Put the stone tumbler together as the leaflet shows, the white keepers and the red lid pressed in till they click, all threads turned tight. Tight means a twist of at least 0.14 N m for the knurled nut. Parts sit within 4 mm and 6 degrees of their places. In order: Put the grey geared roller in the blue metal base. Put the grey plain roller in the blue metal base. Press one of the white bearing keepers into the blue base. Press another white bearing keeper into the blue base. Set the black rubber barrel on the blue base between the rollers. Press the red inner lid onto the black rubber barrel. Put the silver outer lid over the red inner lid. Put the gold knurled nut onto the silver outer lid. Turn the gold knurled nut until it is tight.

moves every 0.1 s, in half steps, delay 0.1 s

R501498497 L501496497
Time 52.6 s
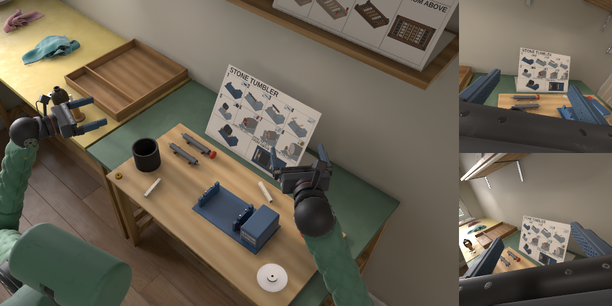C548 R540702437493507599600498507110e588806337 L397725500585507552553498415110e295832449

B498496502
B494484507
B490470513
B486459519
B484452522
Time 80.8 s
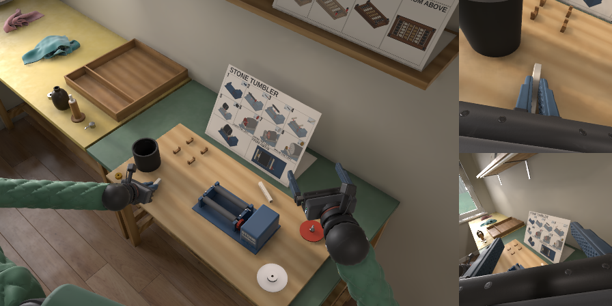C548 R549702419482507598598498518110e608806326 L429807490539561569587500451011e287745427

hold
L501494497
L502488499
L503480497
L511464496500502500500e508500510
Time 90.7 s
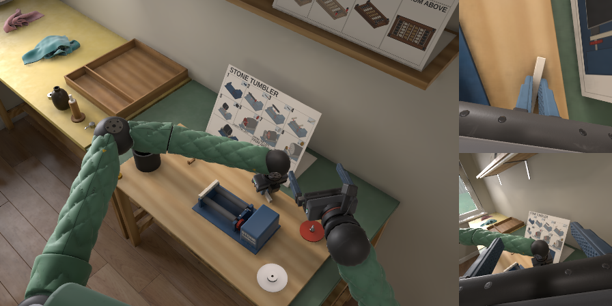C548 R549702419482507598598498518110e608805326 L528809484490597524592500539011e410727472

L495466493500512500500
L490452487500524500500
L481440473501536497500e471474499
L473434459499546498500
L463434446500552500500
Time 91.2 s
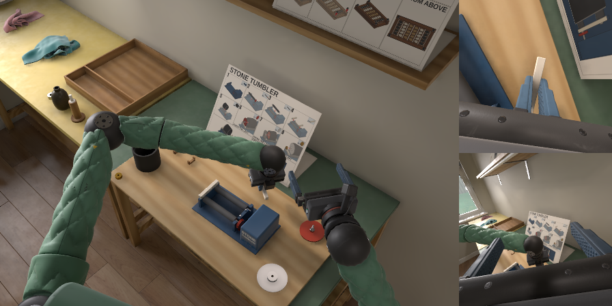C548 R549702419482507598598498518110e608805326 L525798480496596526598499518011e405722472

L456440434500556500500
L451452427498556501500
L451466425498556501500e444494499
L455482432500556500500e448500499
L462498442498554501500
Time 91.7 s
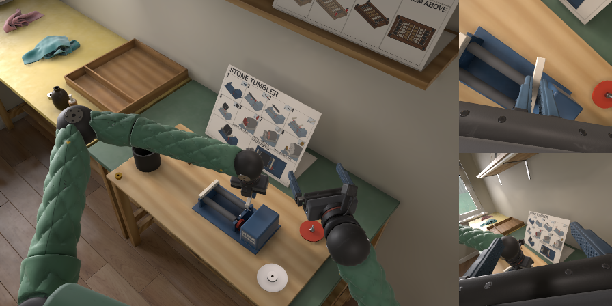C548 R549702419482507598598498518110e608805326 L514785461509596525594500466011e387715471

L472512457498546501500
L483520474500534500500
L492520486500522500500
L497514493498510501500
L499504496500504500500
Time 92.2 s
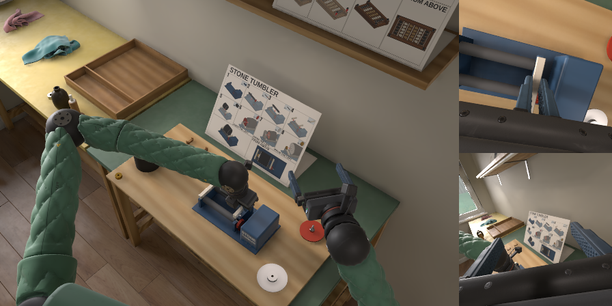C548 R549702419482507598598498518110e608805326 L509789453516597520577500437011e378719471

hold
hold
L497498499
hold
L499502498
L499504498497500499500
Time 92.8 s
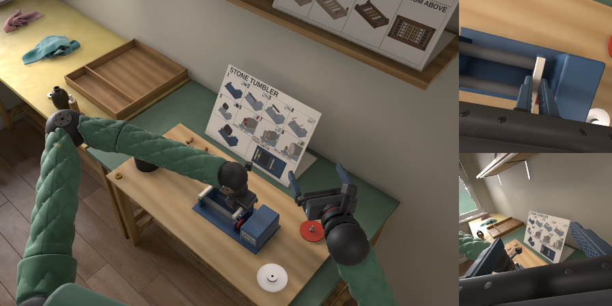C548 R549702419482507598598498518110e608805326 L509790453517597520577500436011e378720471

L500508500
L500512500
L501512497
L499508498
L499504498
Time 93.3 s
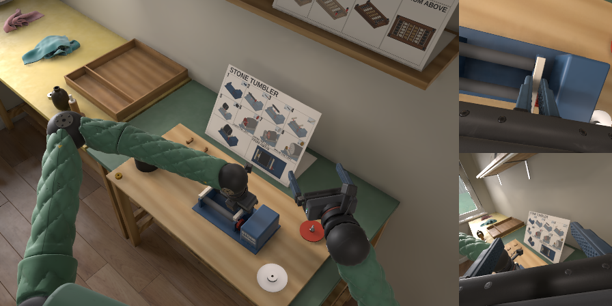C548 R549702419482507598598498518110e608805326 L509793453517597519577499436011e378722472

L497502499
hold
hold
hold
L499500498
L499504498e505502502
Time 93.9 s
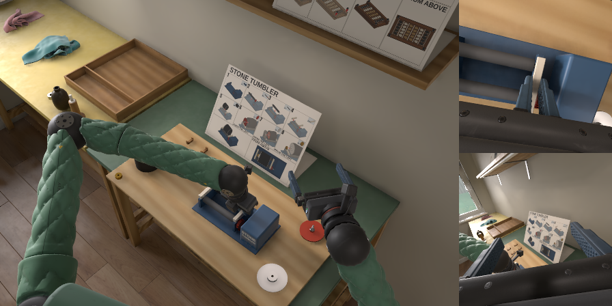C548 R549702419482507598598498518110e608805326 L509794453517597519577499436011e378722472

L497510499
L497510499
L497516499
L497518499
hold
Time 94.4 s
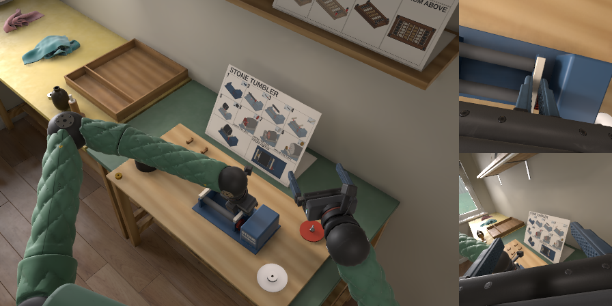C548 R549702419482507598598498518110e608805326 L509795453518596520577499436011e379722472

L497514499
L497510499
L497508499
hold
L497506499
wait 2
L497502499
L499498498498500501516
hold
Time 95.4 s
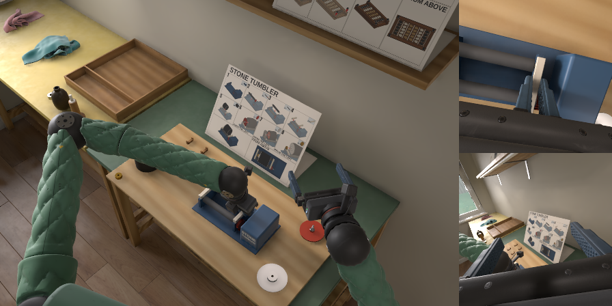C548 R549702419482507598598498518110e608805326 L509795452517597520577499436011e379722472

hold
hold
L497496499
hold
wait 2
L499490498
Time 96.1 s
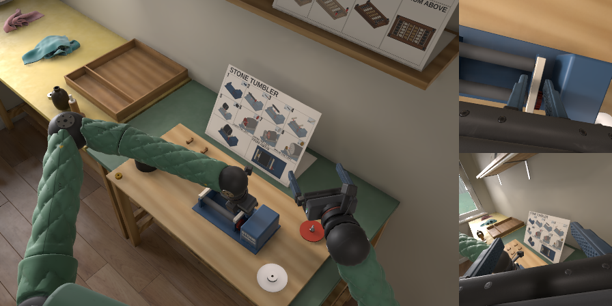C548 R549702419482507598598498518110e608805326 L509795453517597519577499436027e379722472

L497482499502500499500
L494472502506498498500
L488462507509494494500
L473456517514488492500e471478492
L455458527519484493540
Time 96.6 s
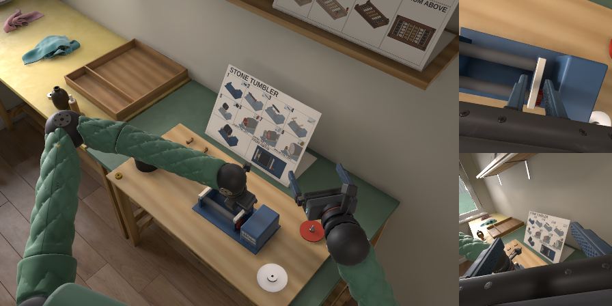C548 R549702419482507598598498518110e608805326 L507789454519595524579500438027e374718470

L434464539522482491540
L420478547524482490540
L409488552522484489540e411516482
L405494553520484490540e405518478
L401496555519484493528e402526475
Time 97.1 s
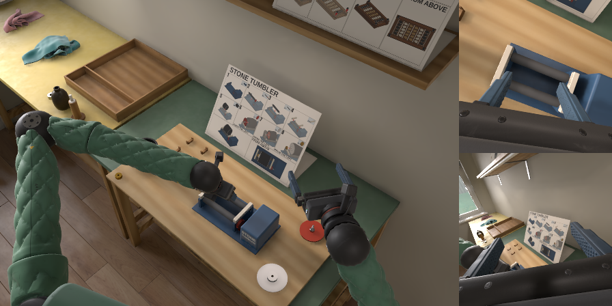C548 R549702419482507598598498518110e608805326 L489783464521587544587503451082e356718467

L405500553517486493500e405532472
L403502554517488493500e402536466
L401502553517488493500e403542462
L402502552517488493500e407540457
L406504551517488493500e417542456
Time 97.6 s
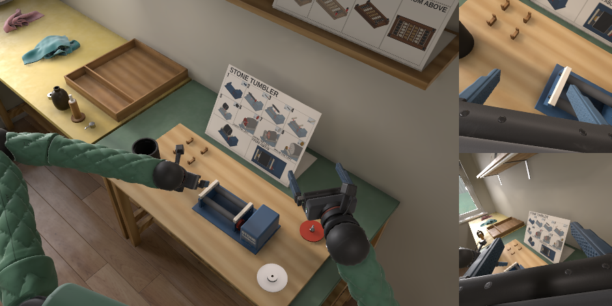C548 R549702419482507598598498518110e608805326 L462783480521577561593504463110e326726456

L404504551517486493500e413542451
L406502551515488494500e421540448
L404500551517488495500e424540444
L404500551517486493500
L413498546517488493500
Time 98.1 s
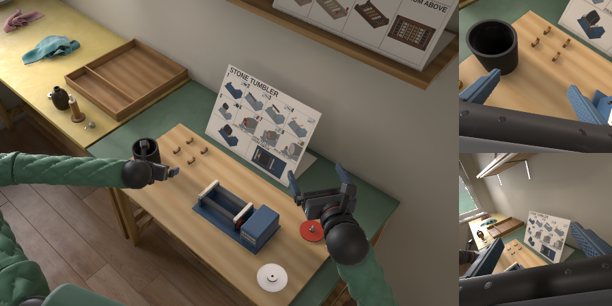C548 R549702419482507598598498518110e608805326 L435785494517566574597503475110e301738440

L425498539515488494500
L448494527511492496500
L470496516506494498500
L487496505504498499500
hold
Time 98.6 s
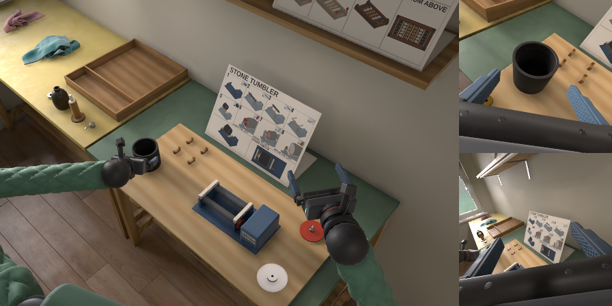C548 R549702419482507598598498518110e608806326 L417785504513556582599500484110e288746428

hold
hold
hold
hold
L505496496
hold
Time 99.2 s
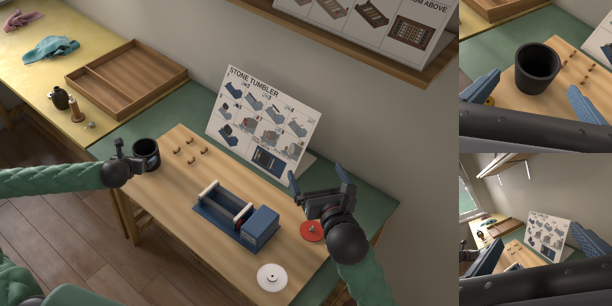C548 R549702419482507598598498518110e608806326 L417785504514556582599500484110e288746428

hold
hold
L501502504
L503512512
L504524522
L506536530501498502500
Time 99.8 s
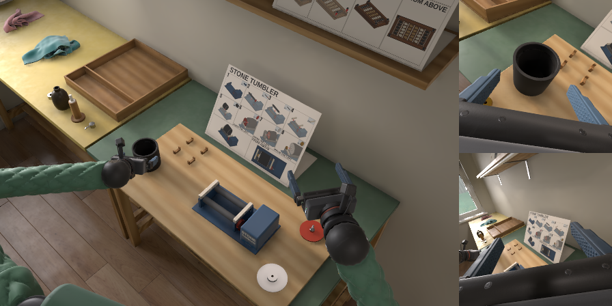C548 R549702419482507598598498518110e608805326 L418786505514556582599500484110e289746429

L505540535e526490526
L505538535e523494525
L505528533500500500500e522498522
L505524528
L505516524
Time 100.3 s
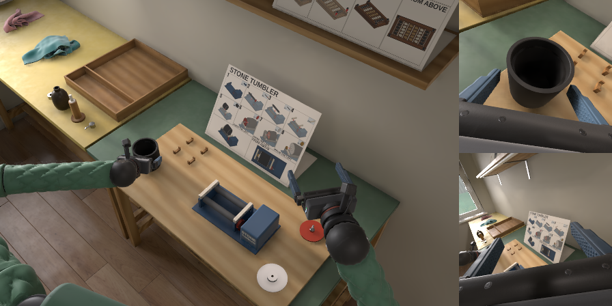C548 R549702419482507598598498518110e608805326 L419797515512556582599500485110e293745434

L504512520
L503508514
L503504507
hold
hold
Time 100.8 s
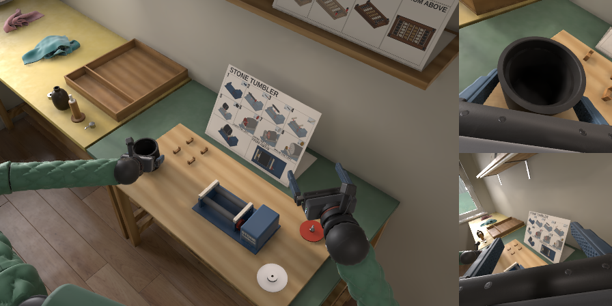C548 R549702419482507598598498518110e608806326 L420801521512556582599500485110e296745436

L499496498500500500469
hold
L501496497
hold
hold
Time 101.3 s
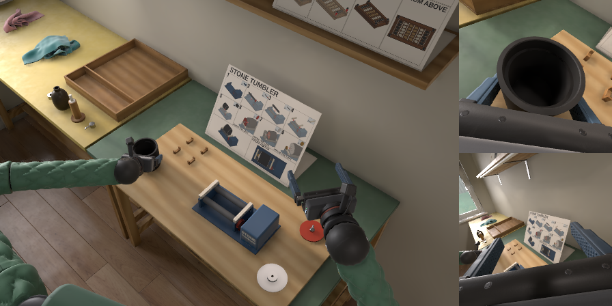C548 R549702419482507598598498518110e608806326 L420801521512556582599500485091e296745436

hold
hold
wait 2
L501492497500500500496
L502484495497500499500
L509468490489496494500
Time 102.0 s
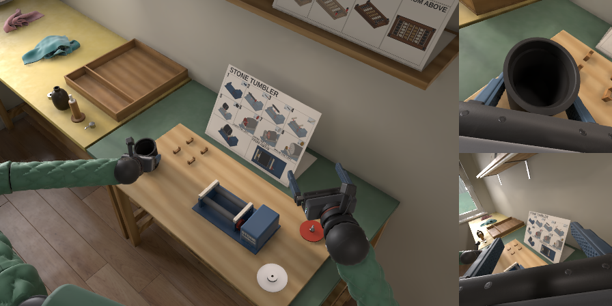C548 R549702419482507598598498518110e608806326 L420801521512556582599500485082e296745436

L515456483482492488500
L532448472471488481500
L546444460463486478500
L563446449461486477500e542462535
L575450440460486475500e552458539
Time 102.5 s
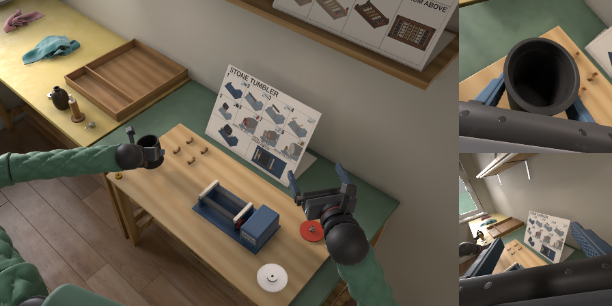C548 R549702419482507598598498518110e608806326 L427791515515571569599485495082e299741439

L583452434462486476500e558460542
L586456431465486477500
L586462431466488479500
L588464430467490481500
L588468430468488480500e562474537
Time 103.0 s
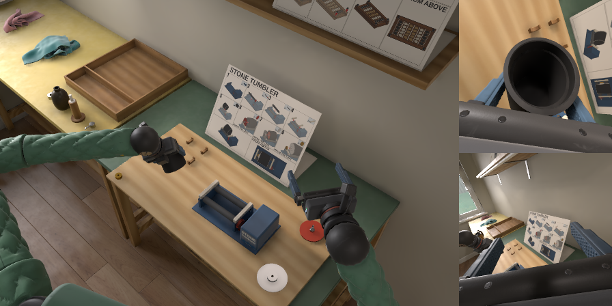C548 R549702419482507598598498518110e608805326 L449780498525587543592465516082e312732448

L594470428468488480500e567474538
L592474429468488480500e566482536
L592478429466488479500e563490533
L590482429462486476500e559498530
L588488430459486473500e554508528
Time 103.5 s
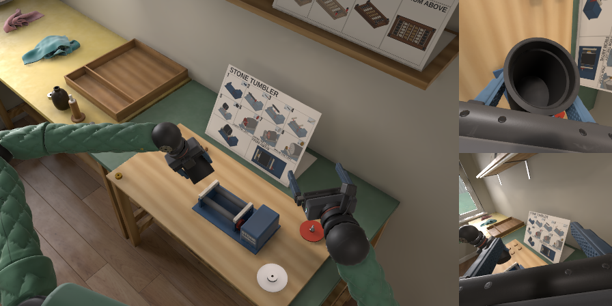C548 R549702419482507598598498518110e608805326 L474774479538590519582457539082e328726457

L580496436459486473500
L570506444457484474500
L551514460462486476500
L533518474470488480500
L516516485481492486500
